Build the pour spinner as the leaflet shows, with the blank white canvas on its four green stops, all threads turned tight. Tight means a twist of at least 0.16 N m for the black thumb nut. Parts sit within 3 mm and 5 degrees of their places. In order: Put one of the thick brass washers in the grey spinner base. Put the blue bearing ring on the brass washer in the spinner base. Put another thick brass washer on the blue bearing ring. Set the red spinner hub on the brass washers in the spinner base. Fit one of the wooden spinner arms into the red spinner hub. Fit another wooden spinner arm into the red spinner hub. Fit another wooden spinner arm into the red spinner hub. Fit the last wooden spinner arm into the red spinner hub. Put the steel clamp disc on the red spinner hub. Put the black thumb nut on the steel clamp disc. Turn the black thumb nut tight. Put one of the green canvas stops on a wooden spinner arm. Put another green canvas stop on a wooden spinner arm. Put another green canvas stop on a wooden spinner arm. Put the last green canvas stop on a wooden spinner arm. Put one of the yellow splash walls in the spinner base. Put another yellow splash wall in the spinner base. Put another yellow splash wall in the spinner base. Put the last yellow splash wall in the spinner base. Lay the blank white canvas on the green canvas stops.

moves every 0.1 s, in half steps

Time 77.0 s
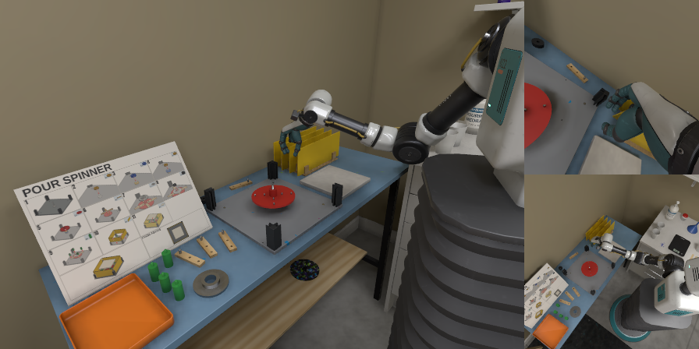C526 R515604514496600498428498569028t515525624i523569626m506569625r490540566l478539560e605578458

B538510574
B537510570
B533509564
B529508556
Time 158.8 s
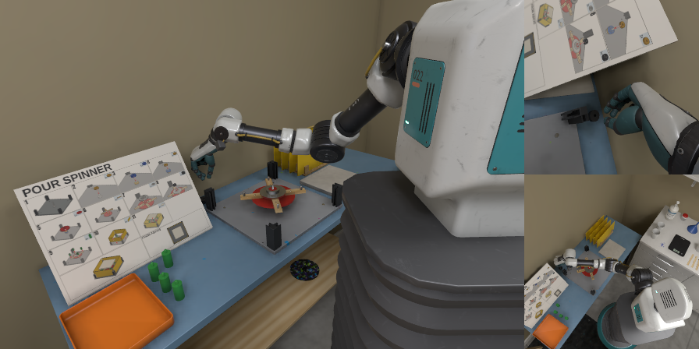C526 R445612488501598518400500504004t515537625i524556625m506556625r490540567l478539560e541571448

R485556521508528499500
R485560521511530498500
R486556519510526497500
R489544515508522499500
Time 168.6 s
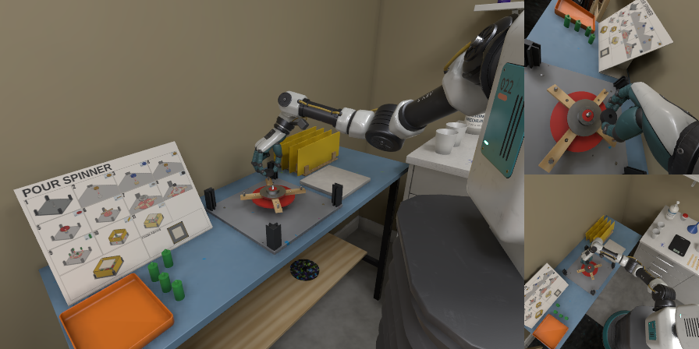C526 R500606483500600499405499468028t515526624i524567626m507570625r490543556l478541551e576558434

hold
hold
hold
hold
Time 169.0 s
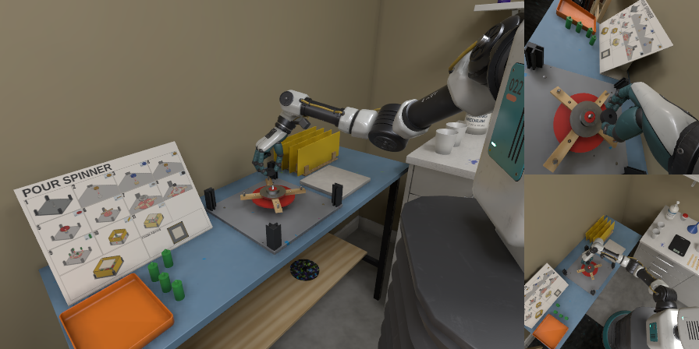C526 R501605481500600500405500468028t515526624i524567626m507570625r490543556l478541551e577558433

hold
R499500494500498500500
R501504488500490500500
R506512482500478500500
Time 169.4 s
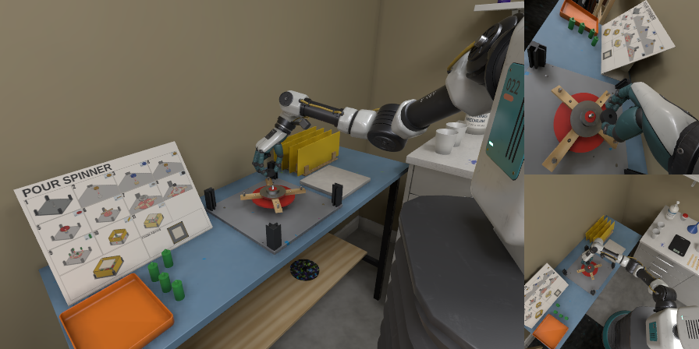C526 R501606481499600499407499463028t515526624i524567626m507570625r490543556l478541551e577558433

R505518476500470500500
R505520476501468498500
R505516479501470498500
R507514480500474500500
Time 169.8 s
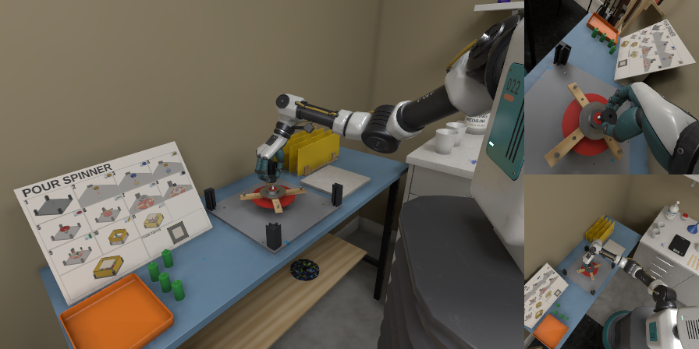C526 R503610477500600500418500443028t515526624i524567626m507570625r490543556l478541551e573558432

R503508485500484500500
hold
hold
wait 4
R501500496
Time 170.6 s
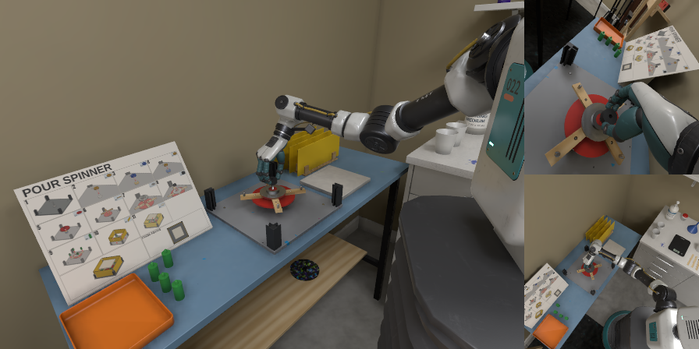C526 R503610476500600500420499440028t515526624i524567626m507570625r490543556l478541551e572558432

hold
hold
hold
R498502496
R498504496
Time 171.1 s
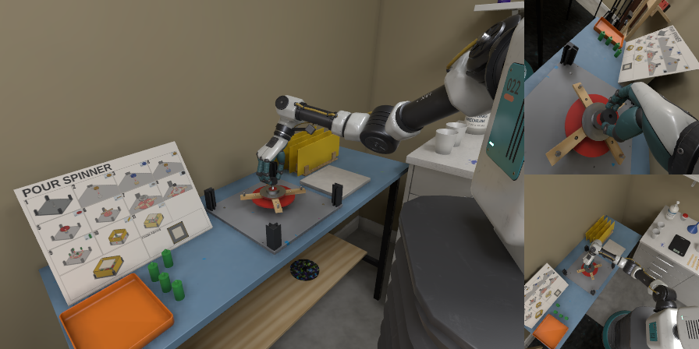C526 R503611476500600499420499440028t515526624i524567626m507570625r490543556l478541551e572558432

R496508495
R496510495
R498510493
hold
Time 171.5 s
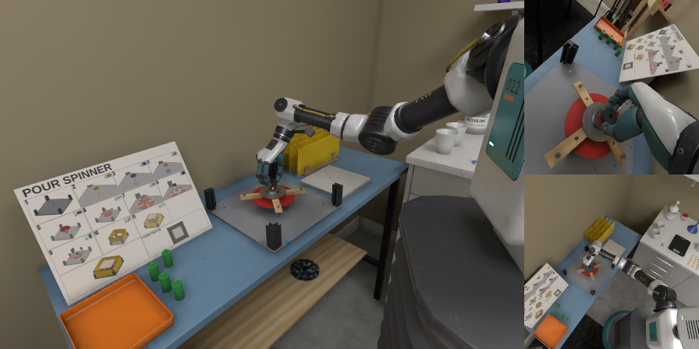C526 R503612476500600500420499440028t515525624i524567626m507569625r490543556l478541551e571559431

R500502493
R502504494
hold
R502504497
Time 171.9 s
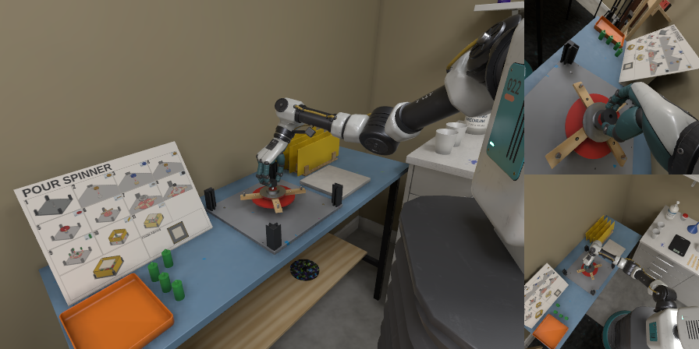C526 R503612475499600500420499440028t515526624i523567626m507570625r490543556l478541551e571559431

hold
R501504498
R500504497
R498506496
